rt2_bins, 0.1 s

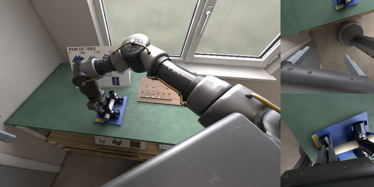R 533 29 76, 0 1 -100, 75 -66 0, 9. L 420 291 334, 0 0 -100, -87 -50 0, 110. Base. Camera 119 -32 654, 57 -27 -77, -43 -90 0

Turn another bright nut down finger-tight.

0 128 129 128 127 128 130 220 128 128 128 128 128 128 0 128 128 128
